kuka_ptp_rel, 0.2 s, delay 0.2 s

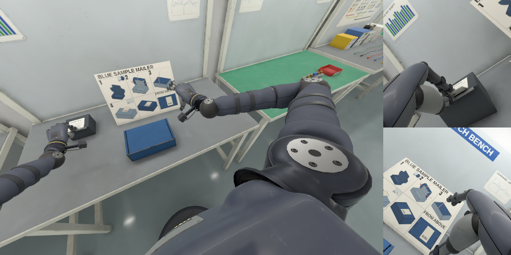R joints 71 72 -92 127 -13 -51 97, 569 -256 1026, 67 6 -74, 74 7 67, 96, tips 15 -12 123, 24 106 124, 7 106 125, -10 40 66, -21 39 60. L joints 74 31 -114 56 -48 -31 152, 796 241 893, 70 -11 -71, -70 10 -71, 0, tips 15 -39 124, 24 -50 126, 7 -51 124, -10 -42 56, -22 -42 51. Torso joints 715. Base. Camera 114 -43 1420, 52 -35 -78, -56 -83 0

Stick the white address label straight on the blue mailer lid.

R: PTP_REL {A1 0.00, A2 -0.02, A3 0.00, A4 -0.09, A5 0.01, A6 0.07, A7 0.02}
L: PTP_REL {A1 1.60, A2 0.32, A3 0.46, A4 0.73, A5 2.17, A6 1.33, A7 -2.22}
